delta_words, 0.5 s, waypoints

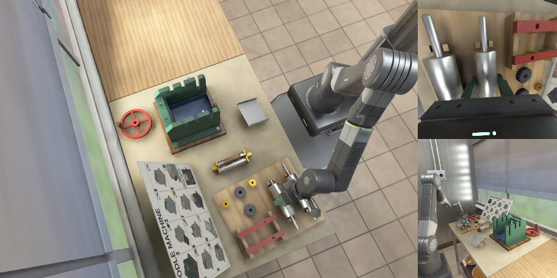R 241 1108 122, -29 94 -15, -84 -33 -44, 43. Base. Camera 1144, -3 95 31, 100 3 0

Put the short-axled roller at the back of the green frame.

R left 21 up 82 away 12 cw 1 close 10 B500500500
